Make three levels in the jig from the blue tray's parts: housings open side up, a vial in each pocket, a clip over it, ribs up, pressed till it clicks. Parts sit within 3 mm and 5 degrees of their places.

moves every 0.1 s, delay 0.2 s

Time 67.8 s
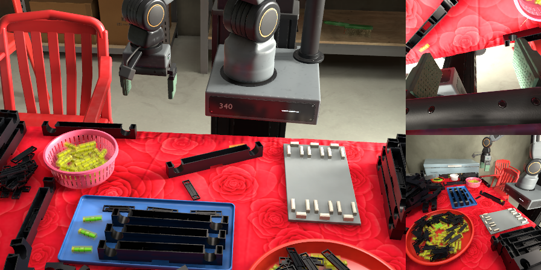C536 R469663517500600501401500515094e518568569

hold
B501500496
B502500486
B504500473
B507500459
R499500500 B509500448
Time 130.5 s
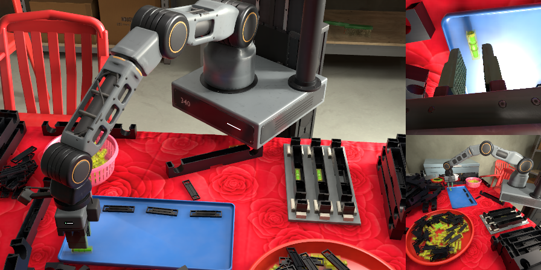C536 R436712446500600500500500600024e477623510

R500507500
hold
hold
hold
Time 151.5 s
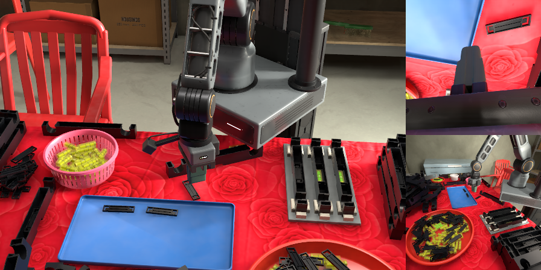C536 R492699481501600500473500596000e504581529

R474515491500519500500
R482518493500518500500
R490515496500515500500
R496510498500510501500
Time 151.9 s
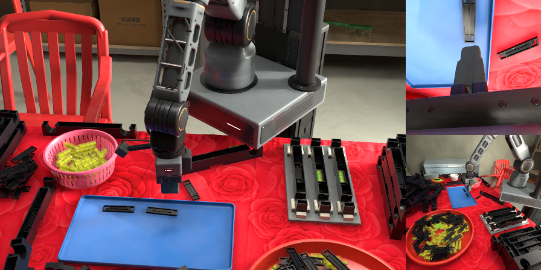C536 R479704476501600500502500600000e497588524

R499504499499505501500
hold
hold
hold
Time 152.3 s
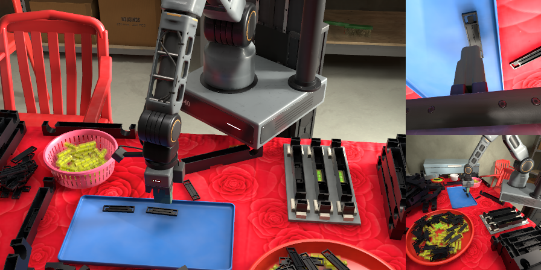C536 R478708475500600500515500599000e496589522

R499500501500500500529
R498501502
R497502502
R497503501
R497505501
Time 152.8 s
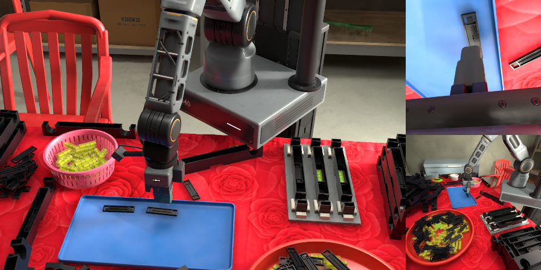C536 R477708476500600500515500599000e496589522

R498508501
R499511500
R500512500
R500512500
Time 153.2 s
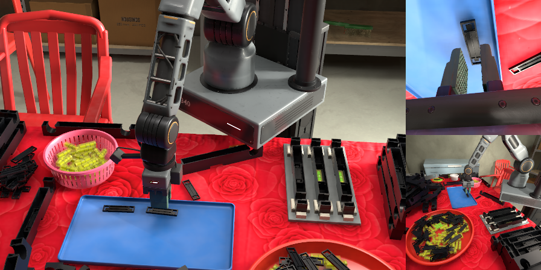C536 R476711476500600500515500599029e495591520

R500510500
R500508500
R500505500
R500503500
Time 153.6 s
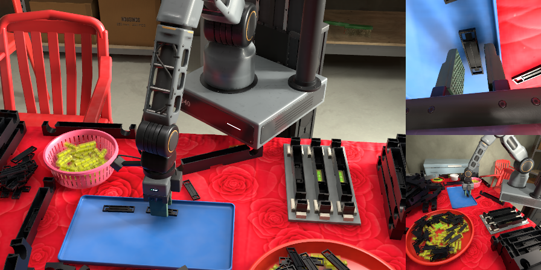C536 R476716476500600500515500599029e494594518

hold
hold
hold
R500500500500500500471
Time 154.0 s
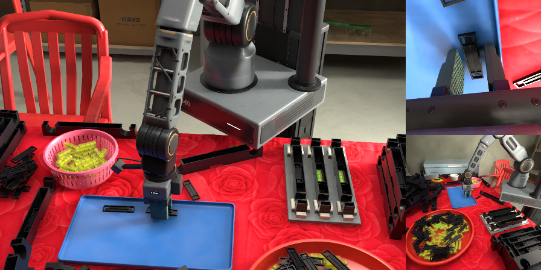C536 R476717476500600500515500599029e493595518

hold
hold
hold
hold
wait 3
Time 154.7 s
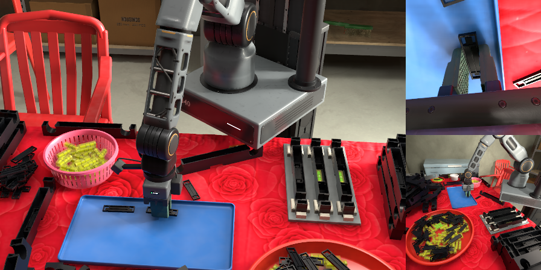C536 R476717476500600500515500599017e494595518

R500496500
R500490500
R502480501500497500500
R506469502500492500500
R515464505501487500500
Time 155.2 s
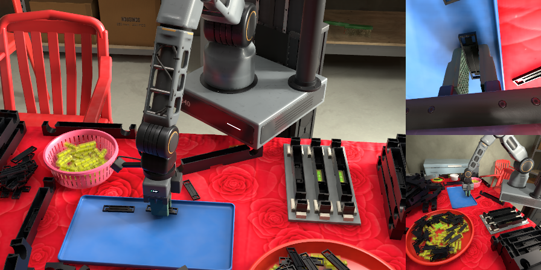C536 R476714476500600500515500599017e495592520

R526467508501483500500
R535475510500481500500
R541483511500481500500
R544490512501481499500
